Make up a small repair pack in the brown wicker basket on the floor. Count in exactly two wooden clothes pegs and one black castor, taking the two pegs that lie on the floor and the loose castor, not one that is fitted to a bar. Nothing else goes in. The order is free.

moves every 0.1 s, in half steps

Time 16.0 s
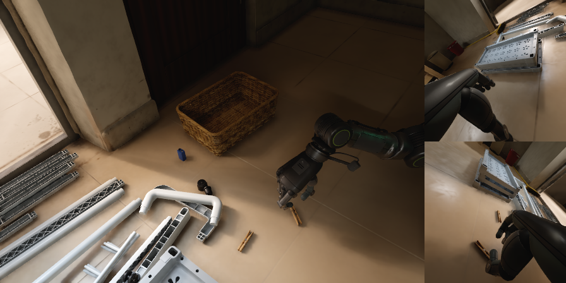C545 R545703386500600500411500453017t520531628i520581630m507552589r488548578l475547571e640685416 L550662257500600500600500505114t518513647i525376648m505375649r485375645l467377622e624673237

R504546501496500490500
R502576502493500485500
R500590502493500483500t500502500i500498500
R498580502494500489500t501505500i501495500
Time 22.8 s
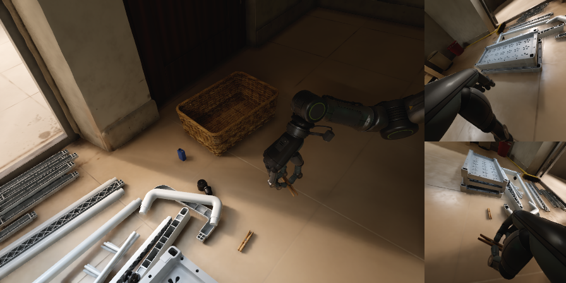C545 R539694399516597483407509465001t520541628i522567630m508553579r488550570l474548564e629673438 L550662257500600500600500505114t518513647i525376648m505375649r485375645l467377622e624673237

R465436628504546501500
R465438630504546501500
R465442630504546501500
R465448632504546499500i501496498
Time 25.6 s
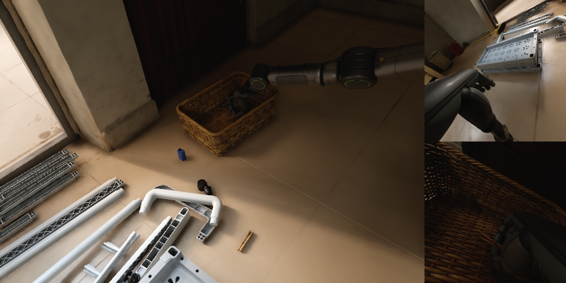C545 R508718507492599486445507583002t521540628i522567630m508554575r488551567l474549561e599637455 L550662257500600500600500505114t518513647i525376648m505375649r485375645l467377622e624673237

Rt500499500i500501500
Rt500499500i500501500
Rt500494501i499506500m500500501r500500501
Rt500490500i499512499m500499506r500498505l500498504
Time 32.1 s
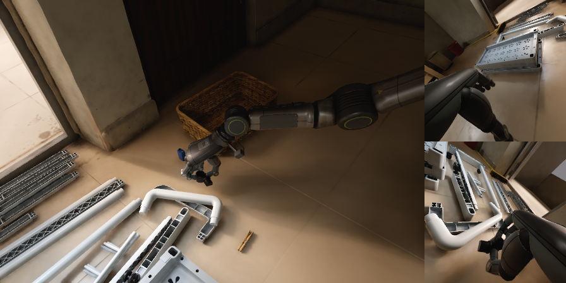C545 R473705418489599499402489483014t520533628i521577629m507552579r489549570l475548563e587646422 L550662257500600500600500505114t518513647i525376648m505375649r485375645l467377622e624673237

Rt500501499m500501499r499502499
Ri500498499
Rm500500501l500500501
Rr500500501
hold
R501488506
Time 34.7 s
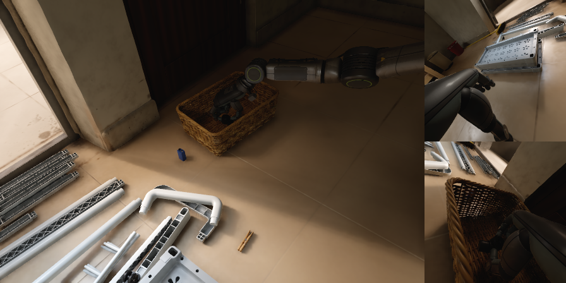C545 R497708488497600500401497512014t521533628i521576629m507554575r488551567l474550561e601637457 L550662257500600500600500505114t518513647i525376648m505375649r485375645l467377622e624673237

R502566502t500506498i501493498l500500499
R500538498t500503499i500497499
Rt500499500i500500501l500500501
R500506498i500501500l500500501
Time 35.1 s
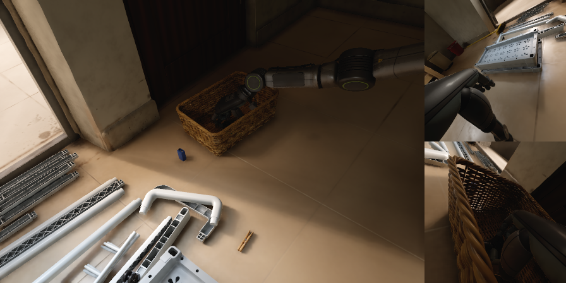C545 R497715489497600500401497513015t521532628i521577630m507554575r488551567l474550561e597636452 L550662257500600500600500505114t518513647i525376648m505375649r485375645l467377622e624673237

Rt500499500i500501500
R500498500500500500500t500499500
Rt500498500i500501500
Rt499495500i499506500m500500501r500500501
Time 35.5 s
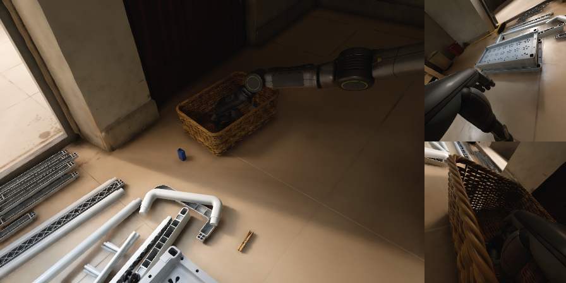C545 R497716489497600500401497513018t521530628i521579630m507554575r488551567l473550561e596635452 L550662257500600500600500505114t518513647i525376648m505375649r485375645l467377622e624673237

Rt499492499i499511499m500499506r500497504l500500503
Rt499495500i499508500m500498509r500498508l501498506
Ri500503500m500499509l501499504
Rm500500506r500500503l501497504
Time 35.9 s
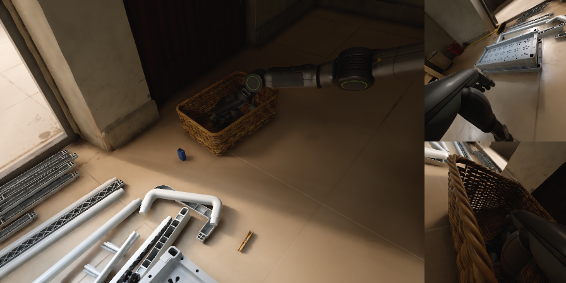C545 R497716489497600500401497513028t520524628i520587629m507552585r488549575l474548567e596635452 L550662257500600500600500505114t518513647i525376648m505375649r485375645l467377622e624673237

Rm500500504r500500502l501498504
R502488498r500500502
R502468498r500500502
R502442500r500500502
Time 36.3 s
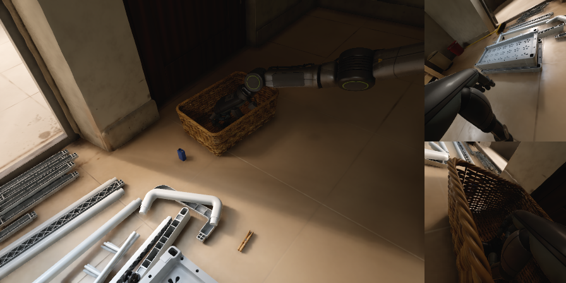C545 R497714488497600500401497513027t519524628i520587629m507552588r488548577l475546570e597636452 L550662257500600500600500505114t518513647i525376648m505375649r485375645l467377622e624673237

R504414499500502500500r500499502
R502392498t500502499i499499500
R504378485500506500500t501505499i500496500
R503370471502510498500t500505500i500495500
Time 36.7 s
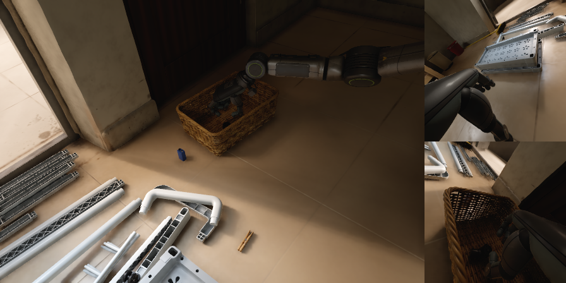C545 R497698488497600501401497515023t520527628i520585629m507552588r488548579l475546570e604638459 L550662257500600500600500505114t518513647i525376648m505375649r485375645l467377622e624673237

R504376442502516498500t500504500i500495500
R506388416504520497500i500496500
R507412387504520497500t500502500i500498500
R510436368503522495500t500498500
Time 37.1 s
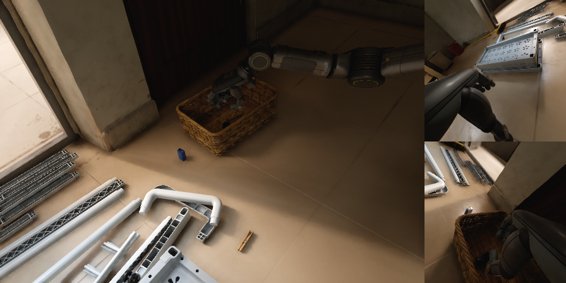C545 R498681475498600503403497525017t520531628i520580629m507552588r488548579l475546570e608641461 L550662257500600500600500505114t518513647i525376648m505375649r485375645l467377622e624673237

R510460356503522495500t500501499i500497499m500500499r500500498l500501499
R510478352503522495500t500501500i500499500m500500501r500501500l500500501
R509490348503520495500t500501500i500499500m500500501l500500501
R509500346503520495500t501501501i500501501r500500501
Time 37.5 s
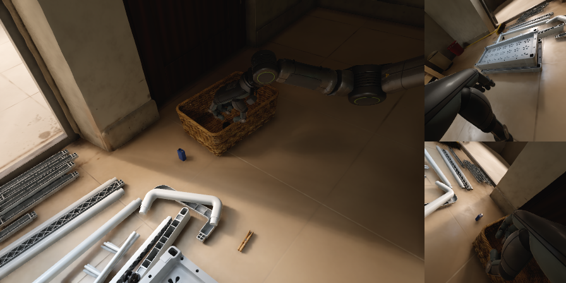C545 R500677452500600505407498536016t520531628i520579629m507552589r488548579l474546571e606649450 L550662257500600500600500505114t518513647i525376648m505375649r485375645l467377622e624673237

R509506346503520495500i500501500
R509512346503522495500
R509520346503522495500
R511526346503522495500
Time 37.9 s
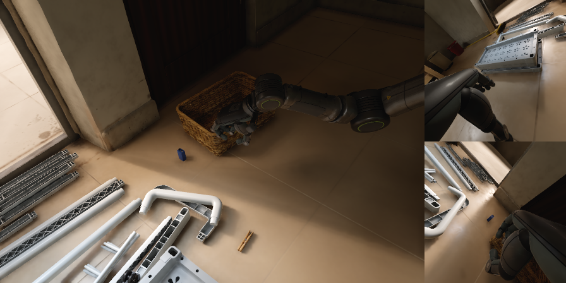C545 R502680428502600507412499547016t521532628i520580629m507552589r488548579l474546571e602658430 L550662257500600500600500505114t518513647i525376648m505375649r485375645l467377622e624673237

R511532348503520495500
R509536350503520495500
R510544354503520495500
R508550357503520495500
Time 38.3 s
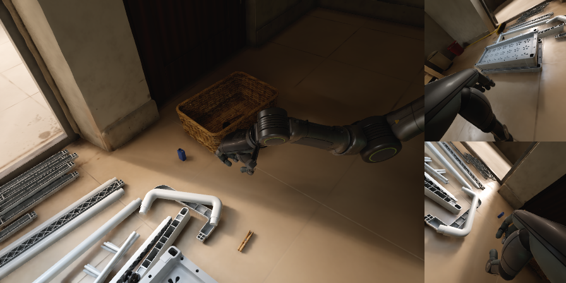C545 R504686405506600508418500557016t521532628i520580629m507552589r488548579l474546571e600663407 L550662257500600500600500505114t518513647i525376648m505375649r485375645l467377622e624673237

R509554359506520497500
R509556361506520497500
R509558363504520497500
R510560365504518497500
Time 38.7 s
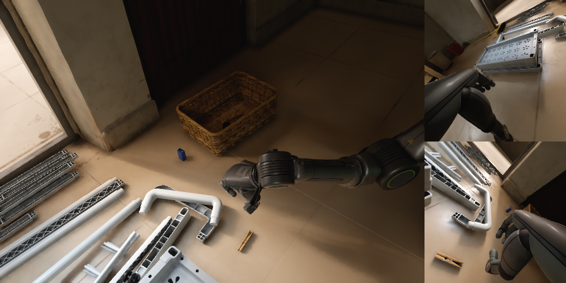C545 R505695383509599510425500566016t521532628i520580629m507552589r488548579l474546571e601664385 L550662256500600500600500505114t518513647i525376648m505375649r485375645l467377622e624673237

R508554379
R508544401502508500500
R505528436
R504514465
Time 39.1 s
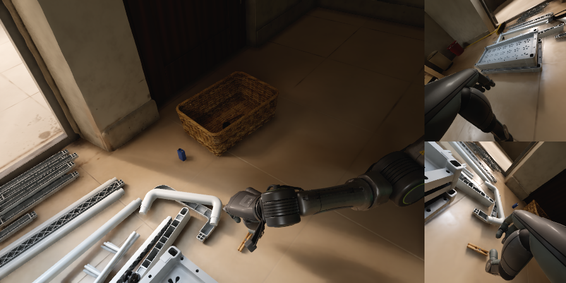C545 R506702368510599511428500570016t521532628i520580629m507552589r488548579l474546571e602662371 L550662257500600500600500505114t518513647i525376648m505375649r485375645l467377622e624673237

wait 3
R500498500
hold
hold
R498498502
hold
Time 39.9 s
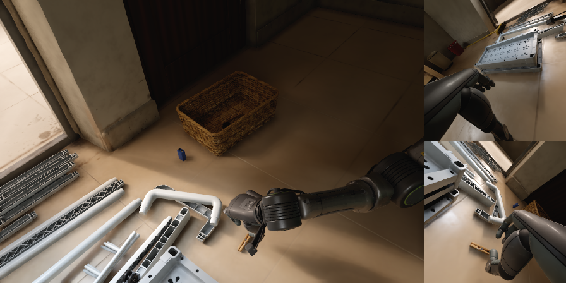C545 R506703367509599510428500570016t521532628i520580629m507552589r488548579l474546571e602662370 L550662256500600500600500505114t518513647i525376648m505375649r485375645l467377622e624673237

hold
hold
R500522500
R500548500
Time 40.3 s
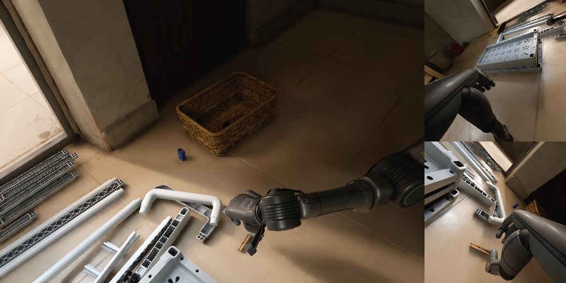C545 R506704367509599510428499570016t521532628i520580629m507552589r488548579l474546571e602662370 L550662256500600500600500505114t518513647i525376648m505375649r485375645l467377622e624673237

R500576500
R500588500t500502499i500498500
R500578498t500505499i500495500
R500558500
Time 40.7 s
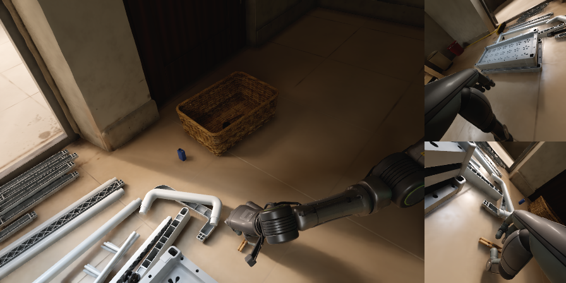C545 R506717367510599511428500570012t521535628i521577630m507552589r488548579l474546571e602662370 L550662256500600500600500505114t518513647i525376648m505375649r485375645l467377622e624673237

R500530500t500503500i501495500
Ri501495500
R500502500i501495500
Rt500502500i500495500
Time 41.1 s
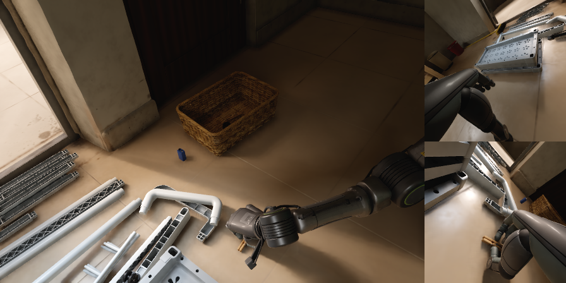C545 R506720367509599510428499570007t521537628i522572629m507552589r488548579l474546571e602662370 L550662257500600500600500505114t518513647i525376648m505375649r485375645l467377622e624673237

Rt500503500i500495500
Rt500503500i500495500
Rt500503500i501495500
R504500499t500504500i501495500
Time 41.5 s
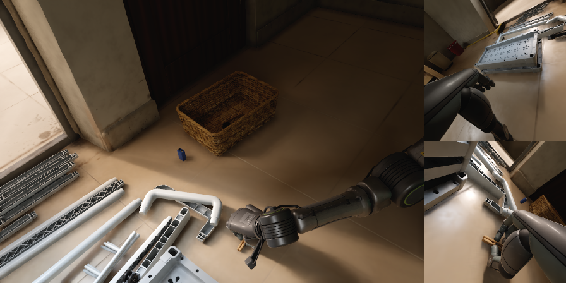C545 R506720367509599510428499570002t521540628i522568630m507552589r488548579l474546571e602662370 L550662257500600500600500505114t518513647i525376648m505375649r485375645l467377622e624673237

R504492499t500500499i500499500
R504480499t500502498i500498498m500500498r500500498l501500498
R502454500t501504497i501496497m500500496r500500496l501500497
R498428500t501505498i501495497
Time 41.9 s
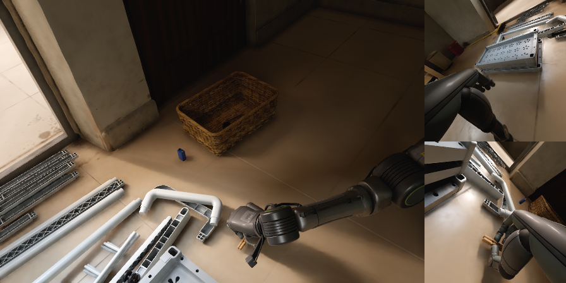C545 R506716367509599510428500570001t521541627i522567629m507552586r489548576l475546569e603663370 L550662256500600500600500505114t518513647i525376648m505375649r485375645l467377622e624673237

R500420500i501495498m500500496r500500496l501501497
R500428500i500496499m500500496r500500497l501501497
R500452500t500504499i500495498m500500496r500500497l501501497
R500474500500498498500t500505499m500500496r500500497l500500497
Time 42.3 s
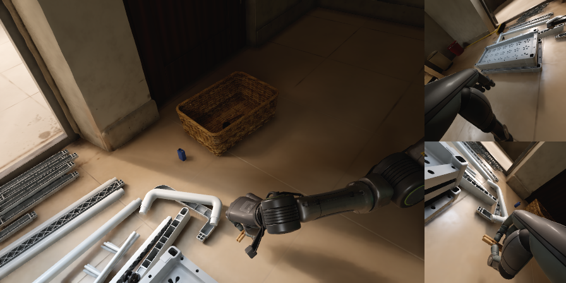C545 R506706367509599510428500570000t521541627i522567630m508552581r489548572l475547565e602662370 L550662256500600500600500505114t518513647i525376648m505375649r485375645l467377622e624673237

Rt500503499i501497498m500500496r499501497l500500497
Rt500501500i500498499l500501498
R500496500500500500500m500501499r499502499l500501499
Rm500501501l500501501
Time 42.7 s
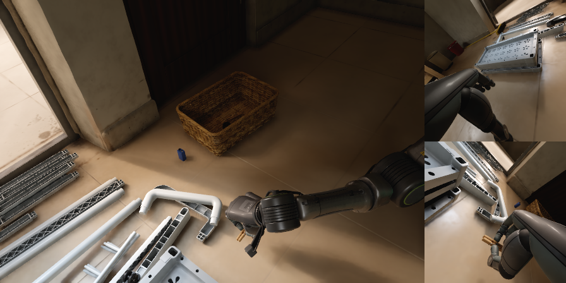C545 R506705367510599510428500569001t521541628i522567630m508552578r488549570l474548563e602662370 L550662257500600500600500505114t518513647i525376648m505375649r485375645l467377622e624673237

R500492510t500502499l500500501
R503484530
R506470562500498500500
R510456594500492500500
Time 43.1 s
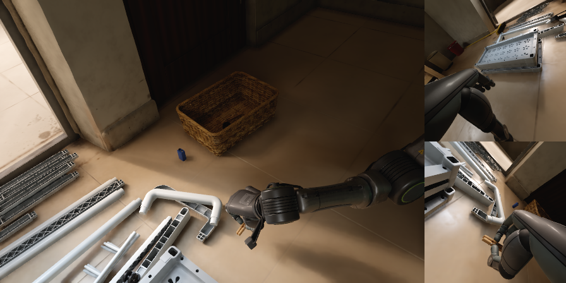C545 R507702372510599510428500569001t521541628i522567630m508553578r488550570l474548563e602663372 L550662257500600500600500505114t518513647i525376648m505375649r485375645l467377622e624673237

R511446616500486498500
R512440630499480496500
R512438634497476496500t500503499i501496498m500500501r500500501
R513438636497472496500t500504499r500501500
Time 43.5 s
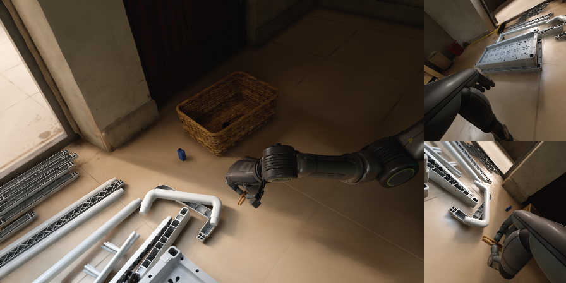C545 R508693392510599511421502561001t521541628i522567630m508553579r488550570l474548564e603666388 L550662256500600500600500505114t518513647i525376648m505375649r485375645l467377622e624673237

R513440638499470496500i501495498m500500499r500501499l501500499
R513442638499470496500t501505498m500500497r500501497l500501498
R513446640499472496500i501494497
R514450642499472496500t501506498m500501498r500501498l500501498
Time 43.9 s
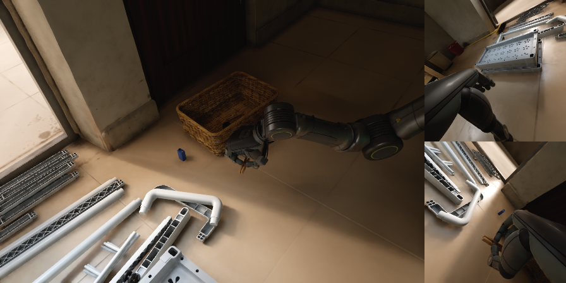C545 R510685414510599512412503547001t521541628i522567630m508553576r488551568l474549562e604666411 L550662257500600500600500505114t518513647i525376648m505375649r485375645l467377622e624673237

R514458644499472496500t500506498m500501498
R514462644499472496500
R514468646497472496500r500500499
R515474648497472496500
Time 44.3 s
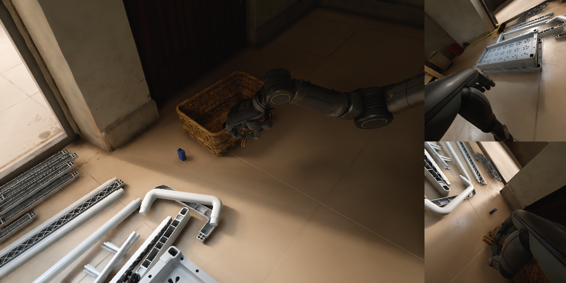C545 R512679437511599513406506532001t521541628i522567630m508554575r488551567l474550561e607660435 L550662257500600500600500505114t518513647i525376648m505375649r485375645l467377622e624673237

R515480648497472496500
R515484648497472496500
R515490648499472496500
R515494650499472496500
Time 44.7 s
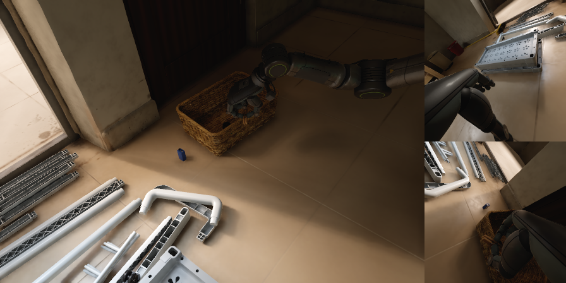C545 R514677461511598514402509517001t521541628i522567630m508554575r488551567l474550560e613649457 L550662257500600500600500505114t518513647i525376648m505375649r485375645l467377622e624673237

R515500650500472498500
R515506650498472498500
R514520646498472498500
R513536640500472498500
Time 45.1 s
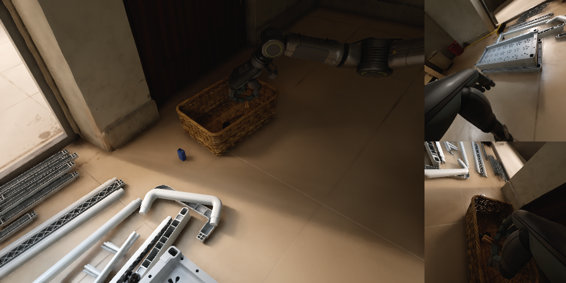C545 R516679485511598515401511501001t521541628i522567630m508554575r488551567l474550560e618639470 L550662257500600500600500505114t518513647i525376648m505375649r485375645l467377622e624673237

R513562626500472498500
R512588606500472498500
R509612580500474498500
R506630550500478498500
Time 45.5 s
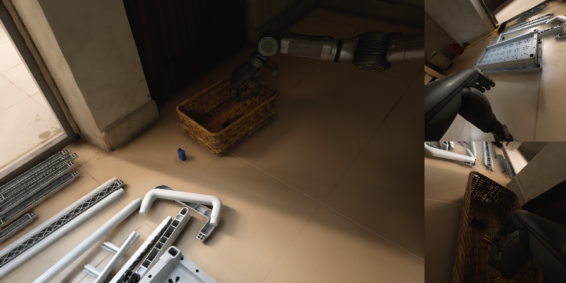C545 R518693502511598515402513485001t521541628i522567630m508554575r488551567l474550560e616635472 L550662257500600500600500505114t518513647i525376648m505375649r485375645l467377622e624673237

R502634526502484500500
R501628508
R500604500
R499574496
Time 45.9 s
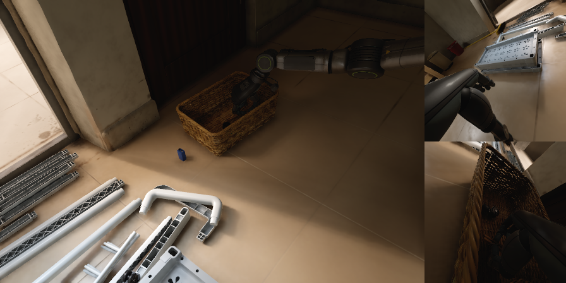C545 R518713504510598516403513480001t521541628i522567630m508554575r488551567l474550560e609636465 L550662257500600500600500505114t518513647i525376648m505375649r485375645l467377622e624673237

R499542494t500503499i500497498
R499520496t499500500i500499500
Rt500499500i500501500
hold
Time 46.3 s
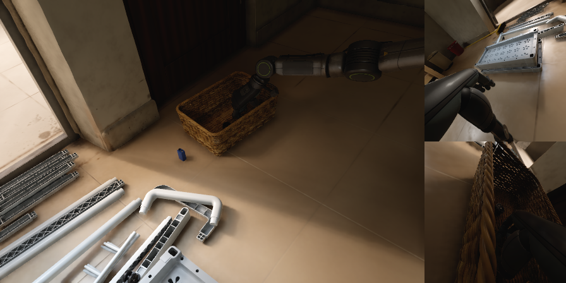C545 R518717504510598516403513480003t520540628i522568630m508554575r488551567l474550560e606636462 L550662257500600500600500505114t518513647i525376648m505375649r485375645l467377622e624673237

Rt500499500i500501500
Rt500499500i500502500
Rt500495500i499506500m500500501r500500501
Rt500491501i499512500m500499506r500499502l500499502
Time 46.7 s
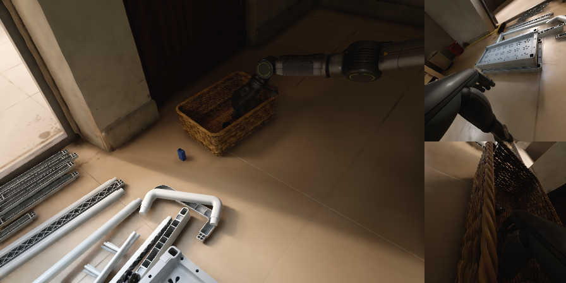C545 R518717504510598516403513480008t520537628i521571629m508554575r488551567l474550561e606636462 L550662257500600500600500505114t518513647i525376648m505375649r485375645l467377622e624673237

Rt500494500i498512500m500498509r500498507l501498506
Rt500499499i499510500m500498509r500498505l501498504
R502496500t500502499m500500507r500497505l501498506
R502476500r500498504l501499505
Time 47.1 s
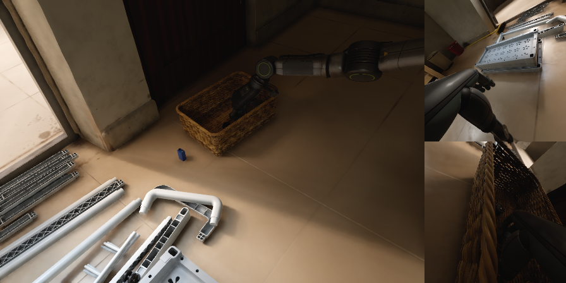C545 R518717504510598516403513480015t520534628i520582628m508552586r488547574l474547567e606636462 L550662257500600500600500505114t518513647i525376648m505375649r485375645l467377622e624673237

R502452500t500496500i499506501m500500502
R502416500t499492501i499506501m500500501r500500502
R504388497t499489502i499506501r500501502l500500501
R511370492t496490506i498506506
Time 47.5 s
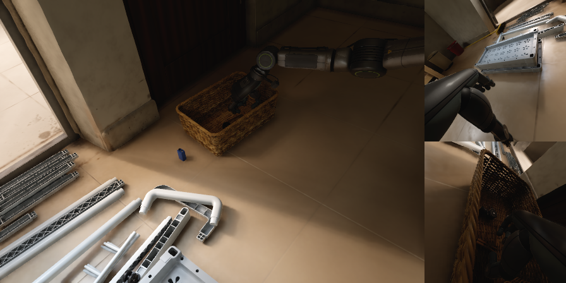C545 R518705504510598517403513480029t519524629i519589630m508552588r488547577l475546570e612637467 L550662257500600500600500505114t518513647i525376648m505375649r485375645l467377622e624673237

R520360485r500501502
R531358479i499502504
R538358473t500498502
R543360468t500499501
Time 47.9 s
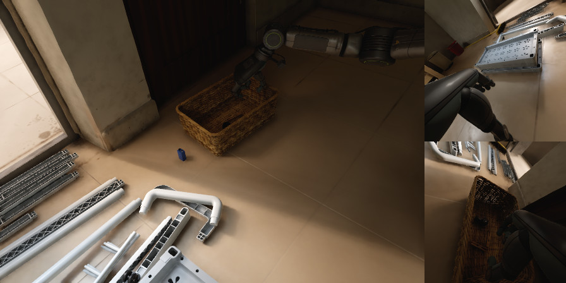C545 R523683500509598517403513481036t517519635i518593636m508552588r488548579l475546571e622633476 L550662257500600500600500505114t518513647i525376648m505375649r485375645l467377622e624673237

R545362466498500498500
R543380468t501500500
R536402474
R524436484
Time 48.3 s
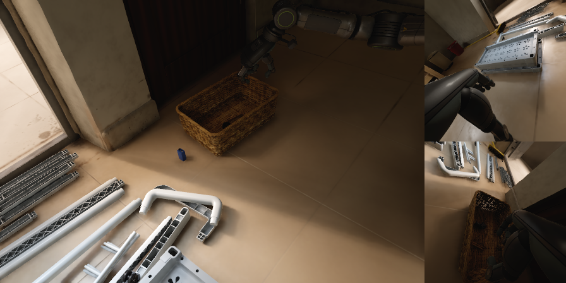C545 R529665496510598517403513481036t518519635i518593636m508552588r488548579l475546571e629625485 L550662257500600500600500505114t518513647i525376648m505375649r485375645l467377622e624673237

hold
R506486497
hold
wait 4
R502494500
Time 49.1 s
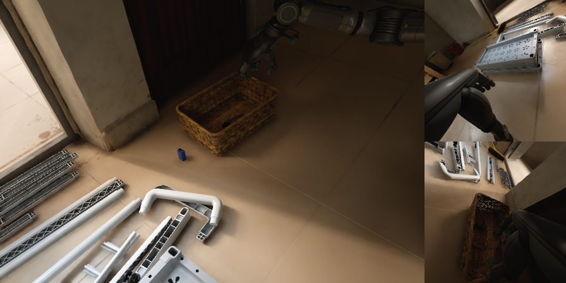C545 R530662495510598516403514480036t518519635i518593636m508552588r488548579l475546571e630623486 L550662257500600500600500505114t518513647i525376648m505375649r485375645l467377622e624673237

hold
hold
hold
hold
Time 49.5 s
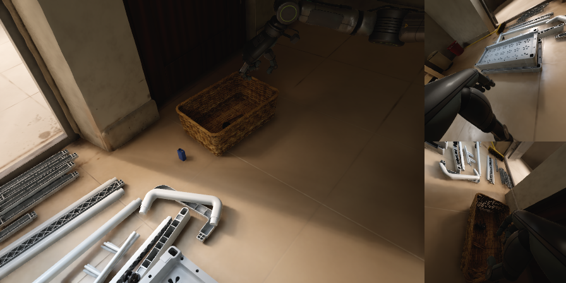C545 R530662495510598516403514480036t518519635i518593636m508552588r488548579l475546571e631623486 L550662257500600500600500505114t518513647i525376648m505375649r485375645l467377622e624673237

hold
hold
hold
hold
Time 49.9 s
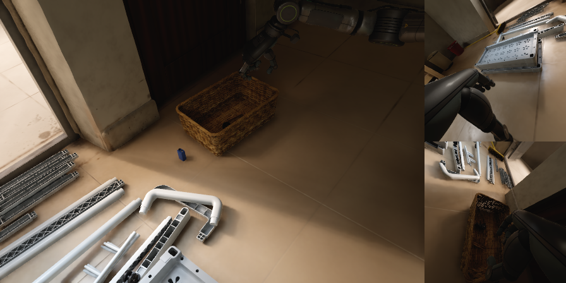C545 R530662495510598516403514480036t518519635i518593636m508552588r488548579l475546571e631623486 L550662257500600500600500505114t518513647i525376648m505375649r485375645l467377622e624673237

hold
hold
hold
hold
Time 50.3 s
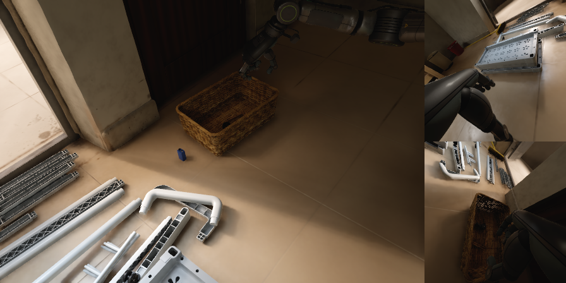C545 R530662495510598516403514480036t518519635i518593636m508552588r488548579l475546571e631623486 L550662257500600500600500505114t518513647i525376648m505375649r485375645l467377622e624673237

done
